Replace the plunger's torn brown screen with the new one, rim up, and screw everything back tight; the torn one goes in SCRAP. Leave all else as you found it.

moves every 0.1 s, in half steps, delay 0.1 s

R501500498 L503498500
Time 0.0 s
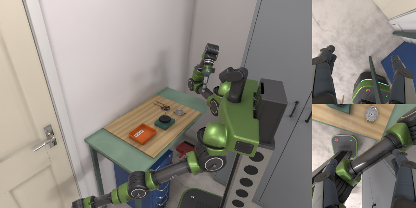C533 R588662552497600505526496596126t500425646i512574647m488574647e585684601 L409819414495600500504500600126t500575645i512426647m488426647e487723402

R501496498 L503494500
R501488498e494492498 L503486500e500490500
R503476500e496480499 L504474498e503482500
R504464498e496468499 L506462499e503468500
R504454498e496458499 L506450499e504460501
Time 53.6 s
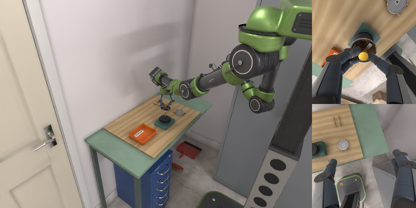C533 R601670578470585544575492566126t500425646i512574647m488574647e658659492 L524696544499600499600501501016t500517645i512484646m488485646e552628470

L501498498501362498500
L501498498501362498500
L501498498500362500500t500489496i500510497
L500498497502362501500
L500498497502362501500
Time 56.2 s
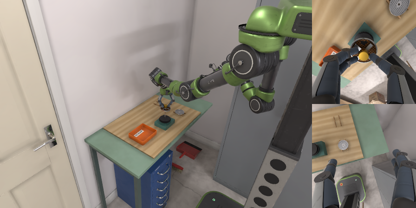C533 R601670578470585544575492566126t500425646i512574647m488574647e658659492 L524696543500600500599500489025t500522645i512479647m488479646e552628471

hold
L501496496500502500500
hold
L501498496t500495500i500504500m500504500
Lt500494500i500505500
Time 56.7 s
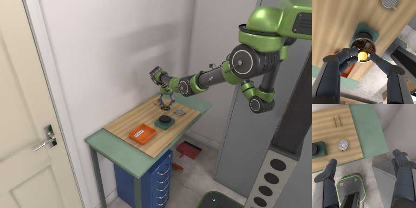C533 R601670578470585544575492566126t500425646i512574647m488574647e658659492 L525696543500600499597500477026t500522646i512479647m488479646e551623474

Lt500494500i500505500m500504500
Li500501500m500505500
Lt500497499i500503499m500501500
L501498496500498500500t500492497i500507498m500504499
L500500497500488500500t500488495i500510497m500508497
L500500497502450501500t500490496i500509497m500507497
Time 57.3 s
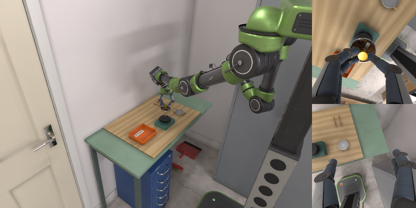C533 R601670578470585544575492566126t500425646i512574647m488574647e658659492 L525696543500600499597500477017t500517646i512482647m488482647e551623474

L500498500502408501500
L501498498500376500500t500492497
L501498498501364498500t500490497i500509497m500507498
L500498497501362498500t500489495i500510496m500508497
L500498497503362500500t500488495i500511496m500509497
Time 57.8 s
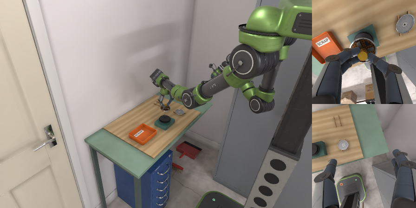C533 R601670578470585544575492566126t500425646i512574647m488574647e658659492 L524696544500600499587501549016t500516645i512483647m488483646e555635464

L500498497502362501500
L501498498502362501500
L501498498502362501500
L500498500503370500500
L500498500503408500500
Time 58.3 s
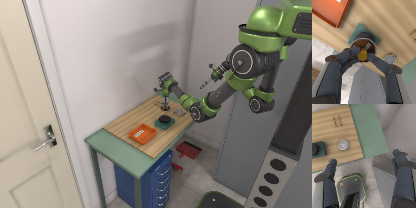C533 R601670578470585544575492566126t500425646i512574647m488574647e658659492 L524696544500600499503501600016t500516645i512483647m488483646e565646452

L500498500502452501500
hold
hold
hold
Lt500491497i500508497m500507498
L501498496500506500500t500497499i500503499m500502499
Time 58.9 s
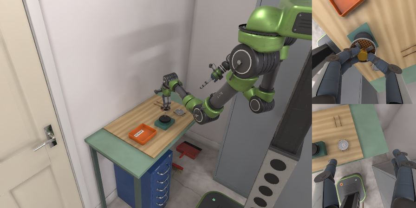C533 R601670578470585544575492566126t500425646i512574647m488574647e658659492 L524696544500600500472500596016t500516645i512483647m488483646e568648451

L501498496500544500500t500501500i500499500m500499500
L504498495500590500500t500502500i500498500m500498500
L502498497500624500500t500503500i500497500m500497500
L502498497501638498500m500497500
L501498498501640498500m500499500
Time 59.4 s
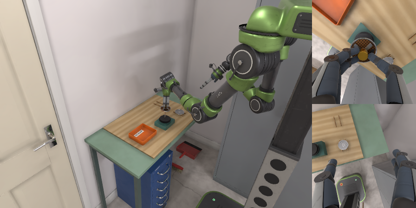C533 R601670578470585544575492566126t500425646i512574647m488574647e658659492 L524696544500600499513501599021t500519645i512480647m488481646e565646452

L501498498501640498500
L504498498501640498500
L502496497501640498500
L501496496500640497500
L502496494500632497500
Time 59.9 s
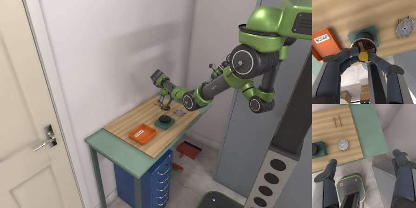C533 R601670578470585544575492566126t500425646i512574647m488574647e658659492 L524696543499600500592501538024t500520645i512479647m488480646e555635464

L504496495500594497500
Lt500501500
hold
hold
Lt500501500m500499500
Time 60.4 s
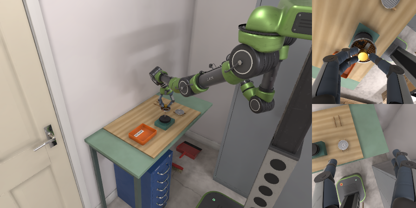C533 R601670578470585544575492566126t500425646i512574647m488574647e658659492 L525696543500600500597499477024t500521645i512479647m488480646e551623474

Lt500496500i500505500m500504500
Lt500495500i500506500
L500498497500502500500t500495500m500504500
Lt500500499i500501499m500505500
L501498496500500500500t500497499i500503499m500502500
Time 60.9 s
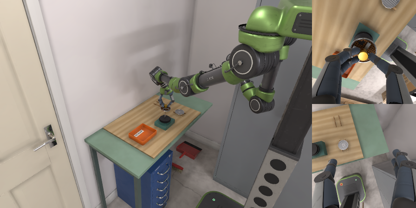C533 R601670578470585544575492566126t500425646i512574647m488574647e658659492 L524696543500600500597500477018t500518646i512482647m488482647e551623475

L501498496500496500500t500491497i500507498m500505498
L502498497500486500500t500488496i500509497m500507497
L501498498502450501500t500491497i500507498m500506498
L501498498502408501500t500491497i500508498
L500498497502376501500
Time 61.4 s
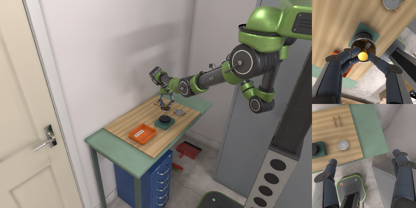C533 R601670578470585544575492566126t500425646i512574647m488574647e658659492 L524696543500600499599500486016t500517645i512483647m488484646e551625473

L502498497500366500500t500490496i500509497m500508497
L501498498501362498500t500489496i500510497m500509497
L501498498501362498500t500488495i500511496m500510496
L498498499501362498500
L500498497500362500500
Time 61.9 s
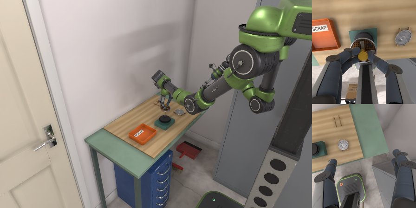C533 R601670577470585544575492566126t500425646i512574647m488574647e658659492 L524696544500600499568501573016t500516645i512484647m488484646e559641458

L500498497502362501500
L501498498502370501500
L500498500503408502500
L502498501502452501500
hold
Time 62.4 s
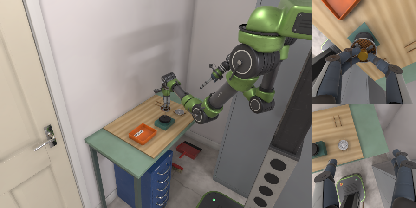C533 R601670578470585544575492566126t500425646i512574647m488574647e658659492 L524696544501600500479500598015t500516645i512484647m488484646e568648450

hold
hold
Lt500491497i500508497m500507498
L501498496500506500500t500497499i500503499m500502499
L501498496500544500500t500501500i500499500m500499500
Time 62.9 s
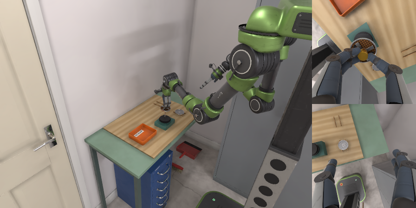C533 R601670578470585544575492566126t500425646i512574647m488574647e658659492 L524696544500600500473500596016t500516645i512483647m488484646e568648451

L501498496500590500500t500502500i500498500m500498500
L502498497501624498500t500503500i500497500m500497500
L502498497501638498500m500497500
L501498498501640498500i500498500m500498500
L501498498501640498500
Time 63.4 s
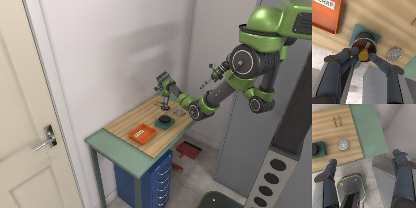C533 R601670578470585544575492566126t500425646i512574647m488574647e658659492 L524696543500600499543501590023t500520645i512480647m488480646e563645454

L502496497501640498500
L502496497501640498500
L504496495501640498500
L504496495500632497500
L504496495500594497500
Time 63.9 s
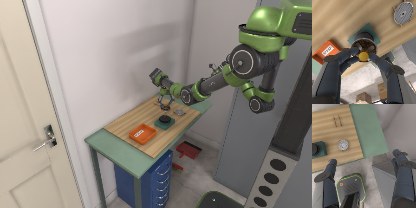C533 R601670578470585544575492566126t500425646i512574647m488574647e658659492 L524696543499600500600501508024t500521645i512479647m488480646e553631467

Li500499500
Lt500501500
hold
hold
L501498496500500500500t500496500i500505499m500504500
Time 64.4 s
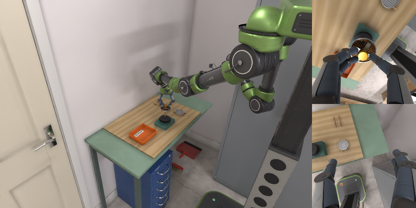C533 R601670578470585544575492566126t500425646i512574647m488574647e658659492 L525696543500600500597500477025t500521645i512478647m488480646e551623474

Li500506499m500505500
Lt500496500
Lt500501500i500501500m500505500
L500498497502498501500t500497499i500502499m500502499
L501498496502488501500t500492497i500506498m500505498
L500498497500450500500t500490497i500507498m500505498
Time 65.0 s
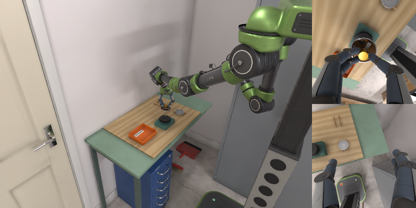C533 R601670578470585544575492566126t500425646i512574647m488574647e658659492 L524696543500600499597500477019t500519645i512482647m488484647e551623474

L501498498500408500500
L500498500500376500500i500507498m500506498
L501498498500366500500t500492497m500507498
L501498498500362500500t500491496i500508497m500508497
L500498497503362500500t500490496i500509497m500509497
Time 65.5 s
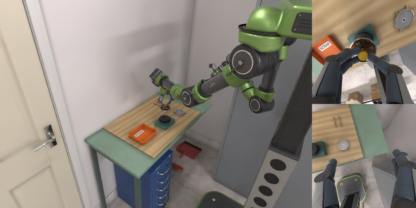C533 R601670578470585544575492566126t500425646i512574647m488574647e658659492 L524696544500600499592501540016t500517645i512483646m488484646e555635464

L501498498503362500500t500489496i500510497
L500498497503362500500
L501498498502362501500
L501498498502370501500
L500498500502408501500
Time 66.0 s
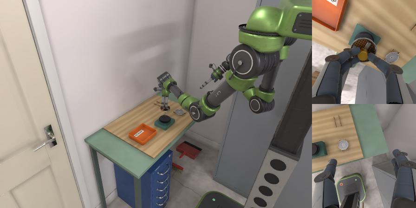C533 R601670578470585544575492566126t500425646i512574647m488574647e658659492 L524696544501600499513501599016t500516644i512483646m488484646e565646452

L500498500503452500500
hold
hold
hold
hold
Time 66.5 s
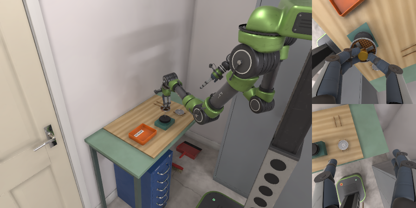C533 R601670578470585544575492566126t500425646i512574647m488574647e658659492 L524696544501600500472500596016t500517645i512483646m488484646e568648450

hold
hold
L502498497
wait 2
L501498496500498500500t500495498i500505498m500505498
L501498496500506500500t500499500i500501500m500500501
L502498497499544502500t500501500i500498500m500498500
L502498497500590500500t500502500i500497500m500497500
L502498497500624500500t500502500i500497500
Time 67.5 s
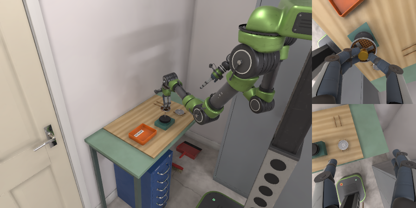C533 R601670578470585544575492566126t500425646i512574647m488574647e658659492 L524696544501600500479500598018t500518645i512482647m488483647e568648450

L501498498501638498500m500498500
L501498498501640498500i500499500
L501498498501640498500
L502496497501640498500
L502496497501640498500
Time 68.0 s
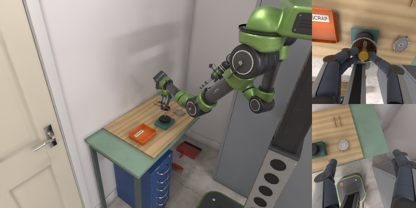C533 R601670578470585544575492566126t500425646i512574647m488574647e658659492 L524696543500600499569501572023t500520645i512479647m488481647e559641458

L504496495501640498500
L504496495501632498500
L504496495500594497500
Lt500501500m500499500
Lm500498500
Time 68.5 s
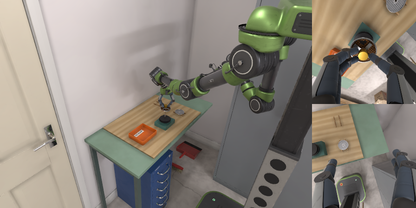C533 R601670578470585544575492566126t500425646i512574647m488574647e658659492 L525696543500600500599500483023t500520645i512479647m488481647e551625473

hold
Lt500501500m500499500
hold
hold
hold
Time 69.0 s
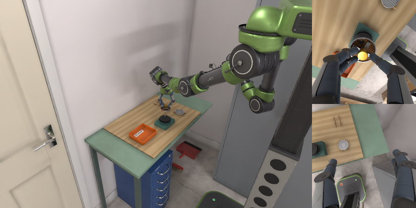C533 R601670578470585544575492566126t500425646i512574647m488574647e658659492 L525696543500600499597500477025t500522645i512479647m488479647e551623474

L500498497
hold
L500498497
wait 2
L501498496502502501500t500497500i500504500m500504500
Lt500496500i500505500m500505500
Lt500496500i500505500m500505500
L500498497500500500500t500496500i500505500m500505500
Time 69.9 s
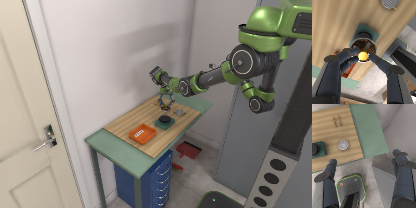C533 R601670578470585544575492566126t500425646i512574647m488574647e658659492 L524696543500600500597500477021t500520645i512482647m488482647e551624474

L501498498500496500500t500500501i500501500m500501500
L501498498500488500500t500496498i500504498m500504498
L501500498500450500500t500490496i500508497m500507497
L500500497500408500500t500487494i500510496m500510496
L500498497500376500500t500488495
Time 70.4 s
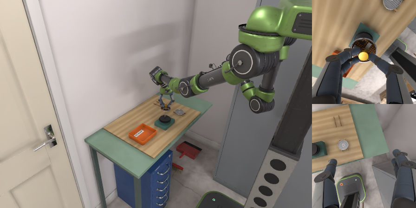C533 R601670578470585544575492566126t500425646i512574647m488574647e658659492 L524696544500600500599500485017t500518645i512484647m488484646e551625473

L502498497501364498500i500510497
L502498497501362498500i500511496
L501498498501362498500
L500498497502362501500
L498498499502362501500
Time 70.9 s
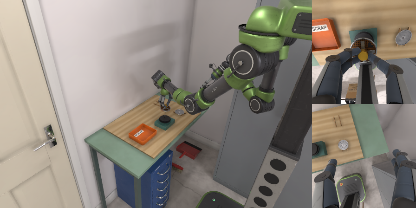C533 R601670577470585544575492566126t500425646i512574647m488574647e658659492 L524696544500600499568501573016t500517644i512484646m488485646e559641458

L500498497502362501500
L500498500503370500500
L500498500503408500500
hold
L501498498502484501500
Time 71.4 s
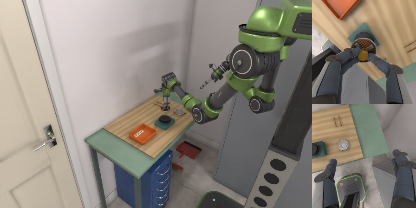C533 R601670578470585544575492566126t500425646i512574647m488574647e658659492 L524696544501600500479500598016t500517644i512484646m488485646e568648451

hold
hold
hold
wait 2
Lt500494498i500505498m500505498
L500498497500508500500t500501500i500501500m500501500
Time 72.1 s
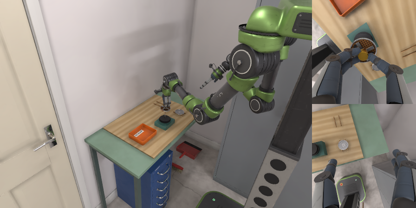C533 R601670578470585544575492566126t500425646i512574647m488574647e658659492 L524696544500600500472500596016t500517644i512484646m488485646e568648450

L502498497500546500500t500501500i500499500m500498500
L502498497498590499500t500502500i500497500m500497500
L502498497500624500500m500497500
L501498498501636498500t500501500
L502498497501640498500
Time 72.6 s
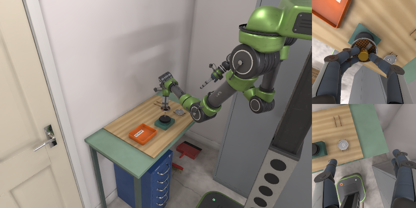C533 R601670578470585544575492566126t500425646i512574647m488574647e658659492 L524696544500600499524501597022t500520645i512481647m488482646e565646452

L502496497501640498500
L504496498501640498500
L502496497501640498500
L502498497501640498500i500499500m500499500
L502496494501632498500t500501500m500498500
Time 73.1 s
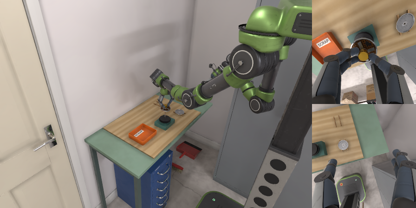C533 R601670578470585544575492566126t500425646i512574647m488574647e658659492 L524696543499600499596501528022t500520645i512480647m488481646e555635464

L504496495500594497500i500499500
hold
hold
Lt500501501
hold
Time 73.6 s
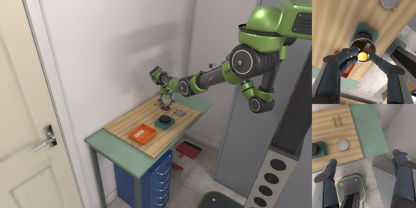C533 R601670578470585544575492566126t500425646i512574647m488574647e658659492 L525696543500600499597499477025t500521645i512479647m488479646e551623474

Lt500497500i500504500m500504500
Lt500495500i500505500
L500498497500502500500t500495500i500505500m500505500
Lt500495500i500505500m500505500
L501498496500500500500t500498499i500502499m500501499
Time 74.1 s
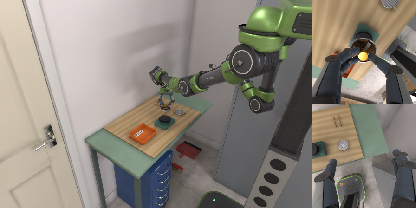C533 R601670578470585544575492566126t500425646i512574647m488574647e658659492 L524696543500600499597499477019t500518646i512483647m488483647e551623474

L501498496502496501500t500493497i500506498m500504498
L502498497502488501500t500489495i500509496m500508497
L501498498502452501500t500487495i500510496m500509497
L501498498500410500500i500511496m500510497
L500498497500378500500
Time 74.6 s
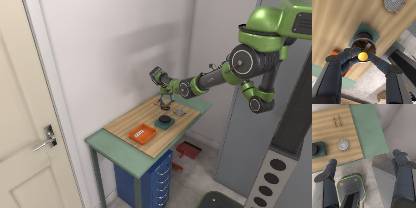C533 R601670578470585544575492566126t500425646i512574647m488574647e658659492 L524696543500600500600500492016t500516645i512484646m488483646e551625473

L501498498501368498500m500509497
L501498498501366498500
L500498497501366498500
L500498497500364500500
L500498497502364501500
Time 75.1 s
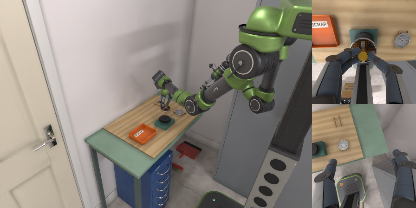C533 R601670577470585544575492566126t500425646i512574647m488574647e658659492 L524696544500600499562500578015t500516645i512484646m488484646e558640459

L501498498502366501500
L500498500502374501500
L500498500503410500500
hold
hold
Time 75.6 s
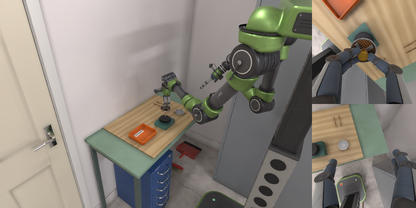C533 R601670578470585544575492566126t500425646i512574647m488574647e658659492 L524696544501600500480500598015t500516645i512484646m488484646e567648451

hold
hold
hold
hold
hold
L502498497
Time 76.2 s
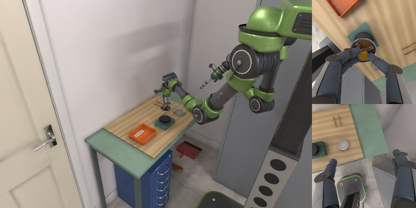C533 R601670578470585544575492566126t500425646i512574647m488574647e658659492 L524696544501600500477500597015t500516645i512484646m488484646e568648450

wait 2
L501494496
L501490496
L501486496
L500482497
L501484498
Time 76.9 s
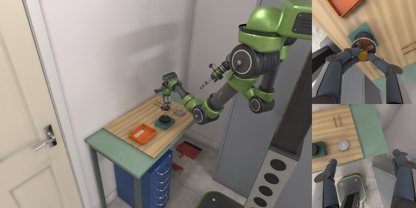C533 R601670578470585544575492566126t500425646i512574647m488574647e658659492 L524695544501600500477500597015t500516645i512484646m488484646e568648450

L501486498
hold
L500494497
hold
hold
hold
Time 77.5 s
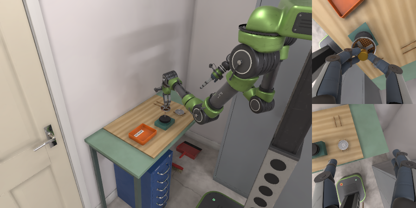C533 R601670578470585544575492566126t500425646i512574647m488574647e658659492 L524693544501600500477500597015t500516645i512484646m488484646e568648450

L501498493500502500500
L498498486500508500500
L493498474500516500500
L490498461500526500500
L486498450500534500500
L483498441500540500500
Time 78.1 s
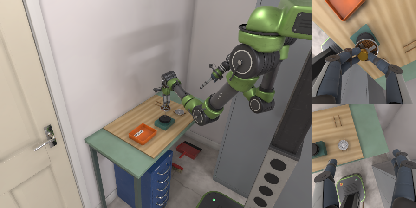C533 R601670578470585544575492566126t500425646i512574647m488574647e658659492 L523692541501600500485500599015t500516645i512484646m488484646e567649448

L481498437500542500500
L480500435500544500500
L481502434500544500500
L479504433500544500500
L479514427500540500500
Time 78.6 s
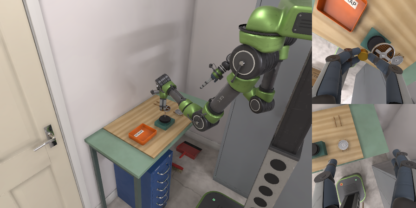C533 R601670578470585544575492566126t500425646i512574647m488574647e658659492 L519693528500600500517500599015t500516645i512484646m488484646e566651441

L477526420500538500500
L474542410498536499500
L470556402498534499500
L468564398500532500500
L470572397500530500500
